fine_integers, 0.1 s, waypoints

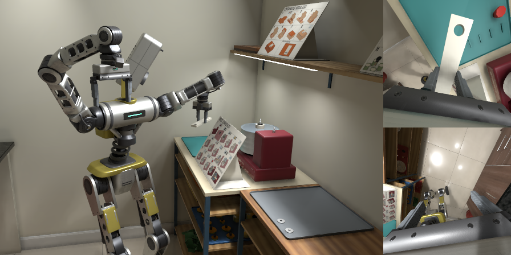R 402 -279 517, 0 0 -100, 0 -100 0, 110. L -51 601 209, 0 0 -100, 94 33 0, 37. Base. Camera 1400 -861 749, -70 66 -27, 68 73 2
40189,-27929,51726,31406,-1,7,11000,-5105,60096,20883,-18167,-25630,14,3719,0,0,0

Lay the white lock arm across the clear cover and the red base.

40202,-27954,51716,31418,-1,1,11000,435,60163,34112,-24689,-19384,-8,0,2,-13,-1
